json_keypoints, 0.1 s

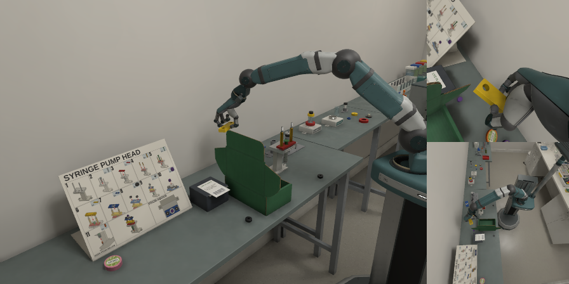R 453 -570 263, -3 11 -99, 51 -85 -11, 17, tips 17 25 107, 17 67 108, 6 45 62. Base. Camera 1136 545 763, -44 -81 -39, -87 50 -4
{"arm": {"points": [456.7, -583.3, 382.6, 443.4, -554.4, 265.4, 462.0, -585.6, 261.3], "thumb": [16.8, 24.7, 106.7], "index": [17.2, 67.4, 107.8], "middle": [6.4, 45.2, 62.4]}, "base": [0.0, 0.0, 0.000]}

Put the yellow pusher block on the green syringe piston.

{"arm": {"points": [399.5, -575.7, 393.3, 391.7, -553.8, 275.1, 401.4, -572.4, 272.9], "thumb": [16.7, 28.4, 105.1], "index": [18.2, 61.2, 105.5]}, "base": [-0.2, 0.0, 0.000]}
